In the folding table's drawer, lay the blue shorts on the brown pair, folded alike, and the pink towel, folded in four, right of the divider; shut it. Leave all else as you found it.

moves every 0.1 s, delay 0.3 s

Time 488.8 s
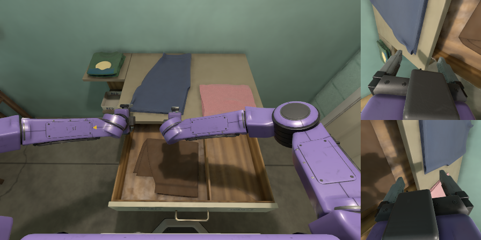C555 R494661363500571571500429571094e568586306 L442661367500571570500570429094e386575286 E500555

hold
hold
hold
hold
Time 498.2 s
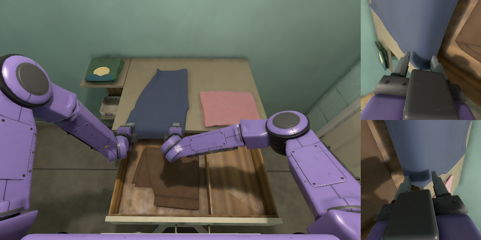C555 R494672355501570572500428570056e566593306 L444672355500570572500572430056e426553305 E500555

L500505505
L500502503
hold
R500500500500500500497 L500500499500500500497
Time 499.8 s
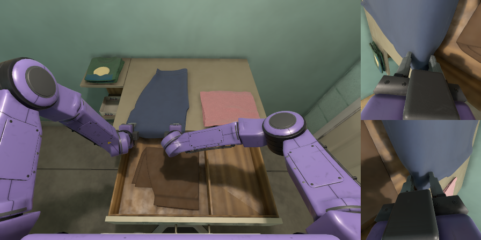C555 R494675358501571571500429571042e565594306 L444675358500571571500571429045e427555306 E500555

L500500500500500500497
R500501500500500500497
L500501500500500500497
R500502500499500500497
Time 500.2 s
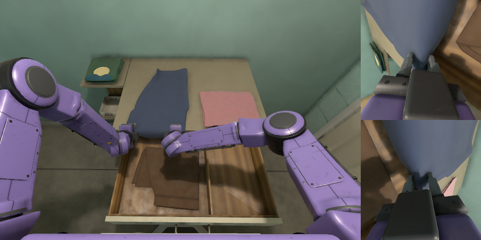C555 R494675358501570571500429570036e565594306 L444675358500571571500571429039e427555306 E500555

L500501500500500500497
R500502500499500500497
L500502500499500500497
R501503501499500500497
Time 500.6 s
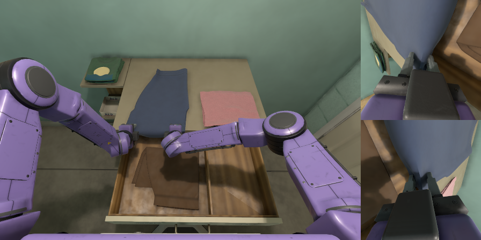C555 R494675358501570571500429570034e565594306 L444675359500570571500571430034e427555307 E500555

L500502500499500500497
hold
L500503501499500500497
hold
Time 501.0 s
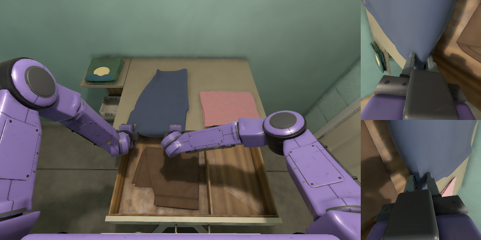C555 R494675359500570571500429570031e565593306 L444675359500570571500571430031e427555307 E500555

R501503501499500500497
hold
hold
R500503501 L499502500e503499500
R500502500 L499502499
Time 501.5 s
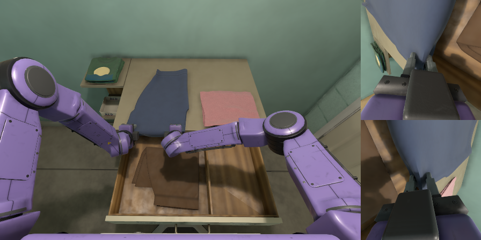C555 R494674359500570571500429570029e565593306 L444674359500570571500571430029e427555307 E500555

R500501499 L500501499499500500497
R500500499500501500497 L500500498
R500500498 L500500498
R500499498500500500497 L500499498499500500497
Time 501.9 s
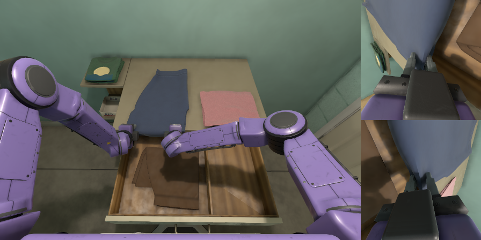C555 R494674358500571571500429571029e565593306 L444674358500570571500571430028e427554306 E500555

R500499497 L500499498
R500499498499500500497 L500499497499500500497
R500498497e502502499 L500498497
R500498497499500500497 L500498497500500500497
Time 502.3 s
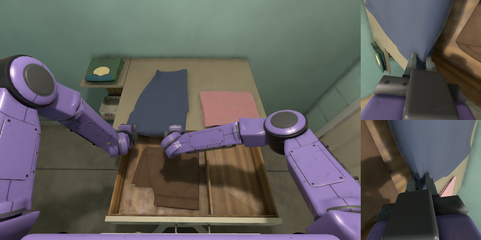C555 R494673357500570571500429570025e566593306 L444673357500570571500571430025e427553306 E500555

R500498497 L500498498
R500498498500500500497 L500498498500500500497
R500498498 L500497498
R500498498500500500497 L500497497500500500497
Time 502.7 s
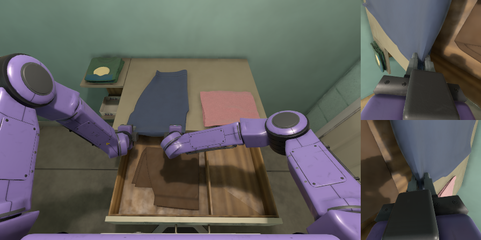C555 R494673356500571570501430571020e567593306 L444673356500571571500571429020e427553306 E500555

R500497497
R501497497500500500497 L500498497500500500497
L500498498
R500498498500500500497 L500497498500500500497
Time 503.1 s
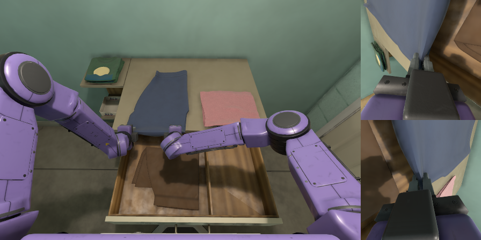C555 R494672355500571571501429571015e567593306 L444672355500571571500571429015e427552305 E500555

R500498498 L500498498
R500498498 L500498498
R500498498
R500499499 L500499499
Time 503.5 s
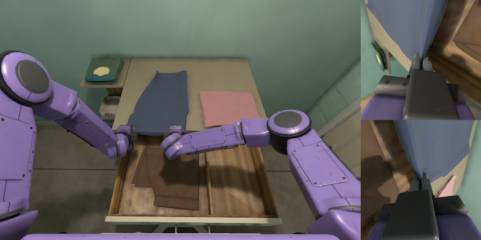C555 R494671354500571571500429571011e567592306 L444671354500571571500571429012e427551305 E500555

hold
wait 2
R500500499500500500494 L500500500500500500494
R500499498500500500494 L500499498500500500494
R500496491 L500496491500500500495
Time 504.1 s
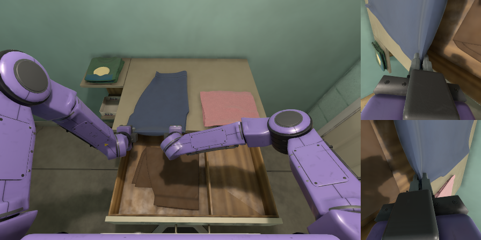C555 R494671354500571571501429571011e568592306 L444671354500571571500571429011e426551305 E500555

R500493483 L500493483500500500495
R500492475e505502499 L500492476
R500493472499500500500 L500493472499500500500
R500496471498500499500 L499496471498500500500e499493497
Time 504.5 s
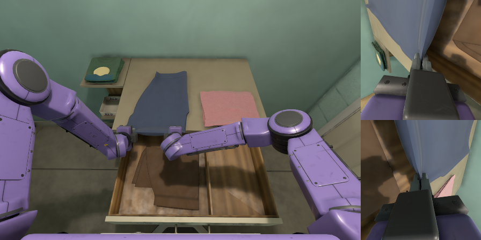C555 R494670352500571571501429571009e568592306 L444670352500571571500571429009e426550304 E500555

R500498471497500499500 L499498472497500500500
R499500471496500500500 L500500471497500500500
R499500471496500500500 L500500471497499500500
R500500471497500500500e502505498 L500500471497500500500
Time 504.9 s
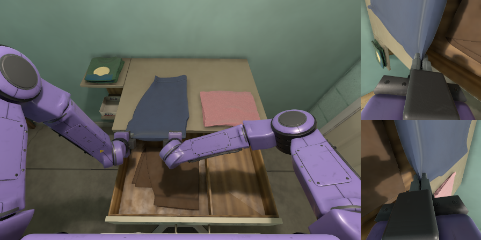C555 R494668342501572569500431572009e570592306 L444668342500572569500569428009e425547303 E500555

R500500471497500500500e501506498 L500500471497500500500
R500500471497500500500e501508497 L499500471496500500500
R500498473496500500500 L500498473496500500500
R500489484495500500500 L500488484495500500500
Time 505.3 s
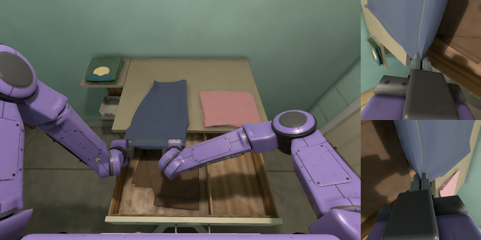C555 R494668333501574567500433574009e570594305 L444668333500574567500567426009e423546303 E500555

R500478497494501500500 L500478497494500500500
R500470508493501500500 L500470508493500500500
R500468513492500500500e510480504 L500469513492500500500
R500470517492500500500e510482503 L500470517493500501500e506461476
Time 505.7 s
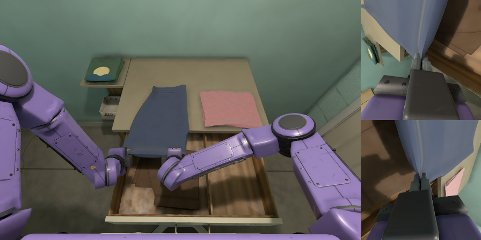C555 R494666325500577563500437577009e571593305 L444666325500577563500563423009e423541301 E500555

R500471521493500500500e509484502 L500472520493500501500e499469477
R500474524494500500500e507485502 L501474524494500500500e494476480
R500476526495500500500e505486501 L501476526494500499500e497480482
R500478528496500500500e503489501 L500478528495500499500e507483486
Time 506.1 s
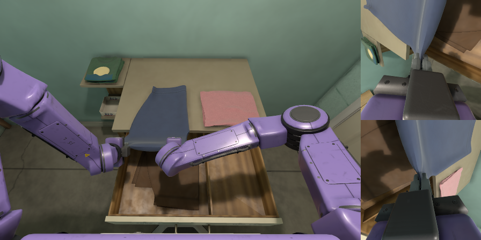C555 R494656330501583556501444583009e574586306 L444656330500583557500557417009e424527292 E500555

R501481530497500500500e502491501 L500481530
R501485533e500494501 L501485533
R501488535e498496501 L501488534
R500492535e496498501 L500491535
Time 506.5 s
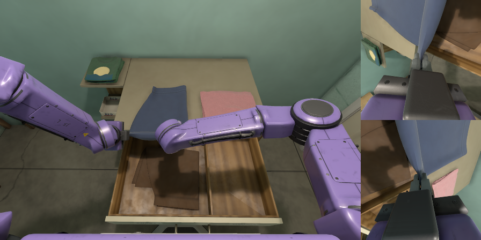C555 R494647339501586551500449586009e576582307 L444647339500586551500551414009e426521287 E500555

R500494535e495499501 L499494535
R500499534e493502501 L500499535
R501504534e492504501 L501504534
R501510534e489507501 L500510534
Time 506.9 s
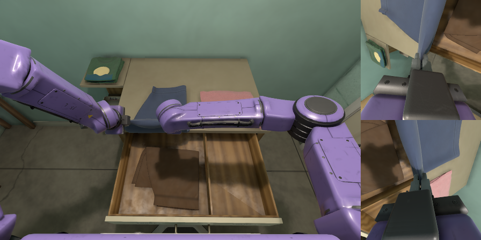C555 R494644351501587550500450587009e574581307 L444643351500586550500550414009e433521288 E500555

R501514533e490508500 L500514533
R500517532e487510500 L500516532
R500518531e485511500 L500518531
R500521529e484512499 L500520529
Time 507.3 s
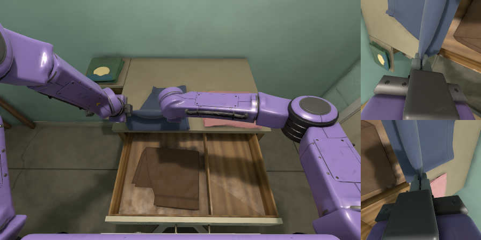C555 R494645363501587550500450587009e571583308 L444645363500586550500550414009e439527294 E500555

R501523527e482514499 L500523527
R500526525 L500525525
R500527524 L500527525
R500528524 L500527524
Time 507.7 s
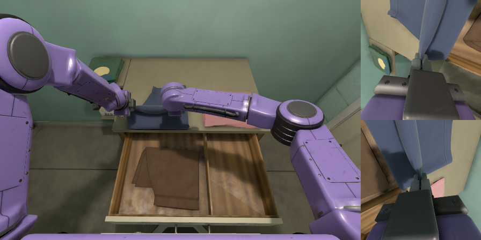C555 R494653375501587550500450587009e565587307 L444653375500587550500550413009e442536300 E500555

R501526523 L500526523
R501518516 L500518515
R500509508 L500509508
L500501502
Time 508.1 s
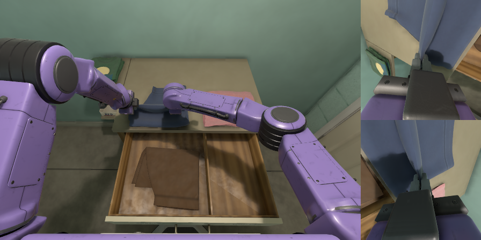C555 R494661383501587550500450587009e557591306 L444661383501587550500550413009e445548305 E500555

hold
hold
hold
hold
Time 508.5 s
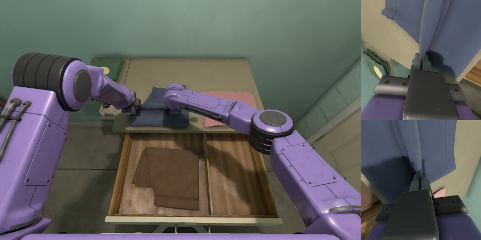C555 R495665386501586550500450586009e555592306 L444665386500586550500550414009e446552306 E500555

hold
R500501500 L499500500
hold
hold
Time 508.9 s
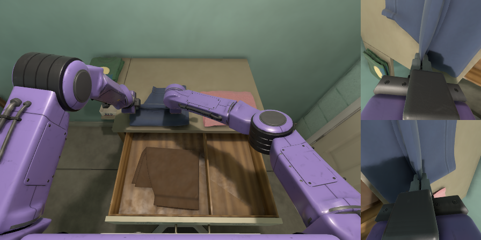C555 R495665386501587550500450587009e555592306 L444665386500586550500550414009e446551306 E500555

hold
R500498504500500500517 L500498504499500500517
R500495507500500500533 L500496507499500501533
R500493510 L500493510
R500491508500500500508 L500492507500500500510
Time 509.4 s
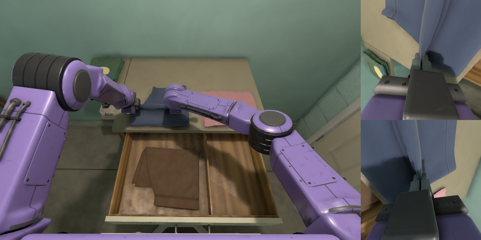C555 R495665386501587550500450587009e555592306 L444665386501586550500550414009e446552306 E500555

R499487496501500500500e510496501 L499487497502500500500
R500482483503500500508e525494503 L499483483504500500508
R500482473505500500500 L500483473505500500500
R502485469506500500509 L502486469506500500508
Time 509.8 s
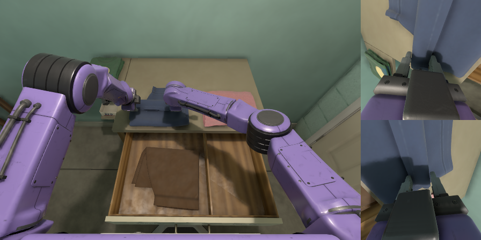C555 R494663388501587550501450587049e553591306 L444662388500587550500550413050e448551305 E500555

R504494467506500500500 L503493468506500500500
R505500468506500500508e526500498 L504500468506500500509e459490494
R506506467507500500500e523504497 L505505467507500500500e461498495
R506508467507500500509e520506496 L506508467507500499509e464504497
